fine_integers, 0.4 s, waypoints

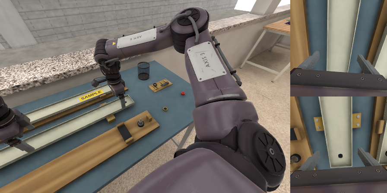R 549 -236 62, -1 0 -100, 99 -12 -1, 104. L 599 158 63, 0 0 -100, 99 -13 0, 105. Base. Camera 120 -54 525, 53 -47 -71, -66 -75 0
54905,-23643,6183,-23460,-20835,71,10441,59886,15843,6326,23578,20755,29,10500,0,0,0

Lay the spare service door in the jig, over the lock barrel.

55053,-23699,5582,-23557,-20775,-11,10441,59811,15796,6362,23582,20760,36,10500,8,-7,-3
